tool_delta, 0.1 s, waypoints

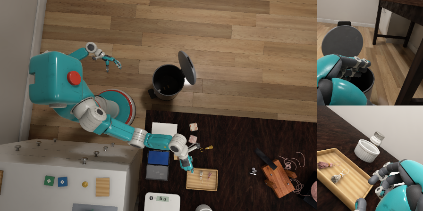R 155 797 -206, 44 87 -24, 7 -30 -95, 12, tips 11 15 72, 11 46 73, 4 29 49, -7 26 44, -14 25 40. L -258 986 289, 23 48 -85, -97 4 -24, 63, tips 10 8 81, 14 -69 82, 3 -70 83, -8 -70 80, -19 -69 68. Camera 1639, 0 100 8, 100 0 0

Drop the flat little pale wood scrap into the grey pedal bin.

R495497509501500499499t500500500i499500500m500500501r500500500l500500500 L491500505500500500500
